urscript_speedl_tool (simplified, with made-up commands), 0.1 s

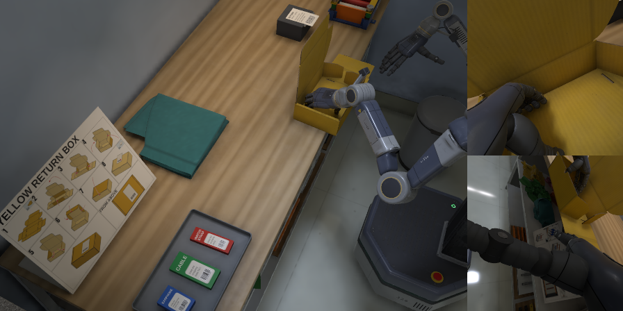R 637 1199 1339, 0 100 2, -87 1 -48, 96, tips 122 1 31, 28 142 99, 4 153 102, -16 138 105, -33 115 94. L 308 1188 1128, 12 95 28, 85 5 -53, 77, tips 15 -3 125, 21 -95 126, 4 -96 125, -13 -97 122, -28 -95 107. Base. Camera 2008, -1 79 61, 100 1 0

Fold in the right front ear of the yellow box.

right: speedl(in_tool([0.015, -0.019, 0.007, 0.01, 0.01, 0.05]), a=5)
right: rq_move(0)
right: set_thumb([0.000, 0.000, 0.000])
right: set_index([0.000, 0.000, 0.000])
right: set_middle([0.000, 0.000, 0.000])
right: set_ring([0.000, 0.000, 0.000])
right: set_little([0.000, 0.000, 0.000])
left: speedl(in_tool([0.000, 0.000, 0.000, 0.00, 0.00, 0.00]), a=5)
left: rq_move(49)
left: set_thumb([0.000, 0.010, 0.000])
left: set_index([0.000, 0.000, 0.000])
left: set_middle([0.000, 0.000, 0.000])
left: set_ring([0.000, 0.000, 0.000])
left: set_little([0.000, 0.000, 0.000])
set_base([0.000, 0.000, 0.00])
